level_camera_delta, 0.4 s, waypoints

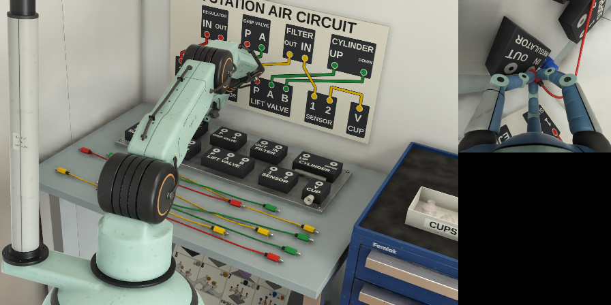R -69 869 1772, -63 73 26, -68 -68 28, 6, tips 0 -8 143, 11 5 146, -11 4 144. Base. Camera 934, 3 49 87, 100 -6 0

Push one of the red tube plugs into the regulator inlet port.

R501510500500500500509t500516490i470486476m529491480 B500500500
